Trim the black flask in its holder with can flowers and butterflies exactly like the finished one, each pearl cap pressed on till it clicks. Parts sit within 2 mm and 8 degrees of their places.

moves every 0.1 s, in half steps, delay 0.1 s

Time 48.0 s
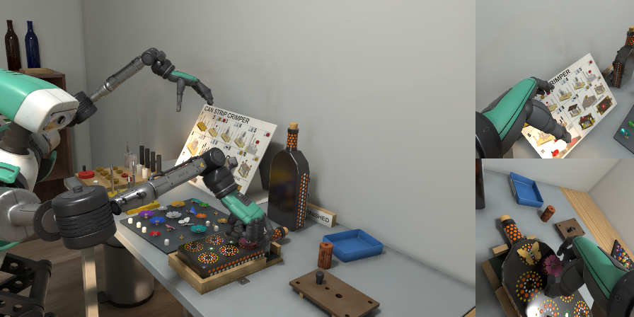C518 R514629475500600500592500460028t516517607i516577608m506543574r490541566l479539560e436586417 L469570609528593476408519467096t515512623i521394624m504394625r487393622l472396602e364578623

R498484501t500499500i500501499
R493478504500492500500
R483480511500482500500i500501500
R466484525500472500500
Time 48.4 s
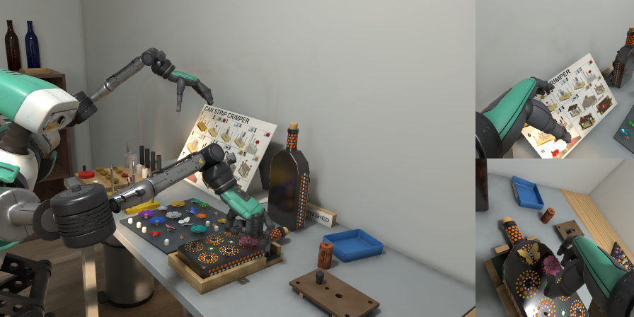C518 R513626475500600500593500464029t516516607i516578607m506543574r490541566l479539560e436586417 L469570609528593476408519467096t515512623i521394624m504394625r487393622l472396602e364578623

R450488538500466500500e486494478
R433492549500464500500e487492480
R422494557500466500500
R417498562500468500500
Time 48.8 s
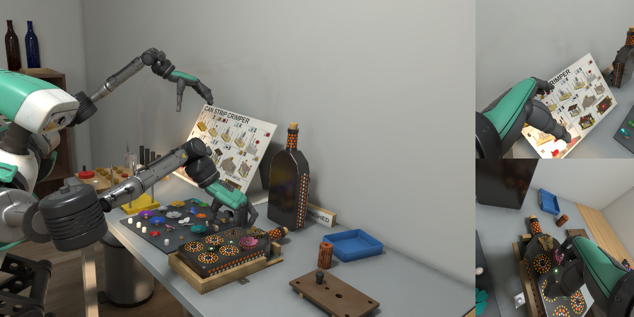C518 R501624484500600500599500487030t516516607i516578608m506543574r490541566l479539560e433585413 L469570609528593476408519467096t515512623i521394624m504394625r487393622l472396602e364578623

R417498562500468500500
R416500564501470502500
R416502564501472502500e503492510
R416504564501472502500e506488515
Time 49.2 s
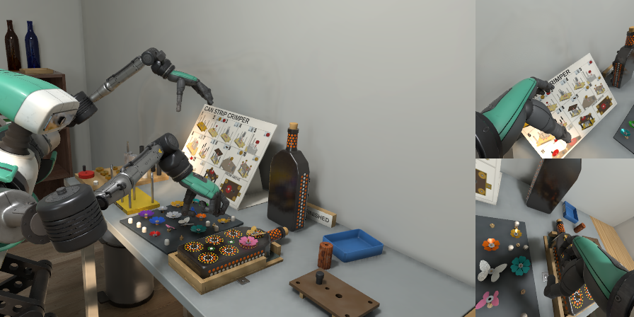C518 R483624498500600500600500510030t516516607i516578608m506543574r490541566l479539560e433585413 L469570609528593476408519467096t515512623i521394624m504394625r487393622l472396602e364578623

R417504562501472502500e507488517
R417508562501474502500e511490526
R417510562500472500500e514492531
R418512563500470500500e515492533
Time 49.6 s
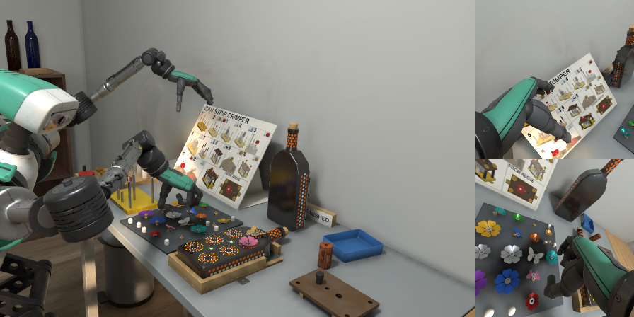C518 R466625511500600500596500530030t516516607i516578608m506543574r490541566l479539560e435582417 L469570609527593476408519467096t515512623i521394624m504394625r487393622l472396602e364578623

R417514562501470502500e515492537
R421518560501466502500
R428522556500464500500
R440528545500464500500
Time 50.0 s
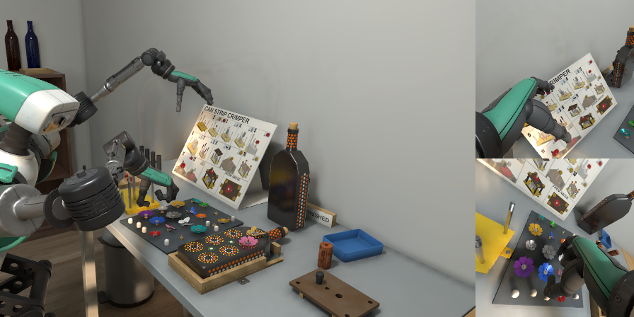C518 R448629524500600500586500552030t516516607i516578608m506543574r490541566l479539560e438581424 L469570609528593476408519467096t515512623i521394624m504394625r487393622l472396602e364579623

R454532533501468502500
R474530518503480501500
R489524508502492499500
R498514501
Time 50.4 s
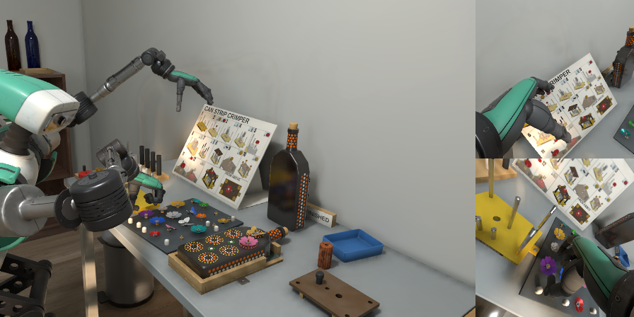C518 R440635530500600500575500567030t516516607i516578608m506543574r490541566l479539560e441583429 L469570609528593476408519467096t515512623i521394624m504394625r487393622l472396602e364579623

R500506500
hold
hold
hold
R500506500
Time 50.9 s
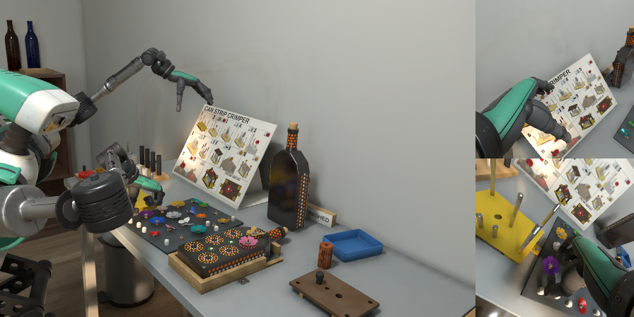C518 R440637530500600500574500567030t516516607i516578608m506543574r490541566l479539560e441584429 L469570609528593476408519467096t515512623i521394624m504394625r487393622l472396602e364579623

R503512501e499498503
R503514501
R500510500
R497512499
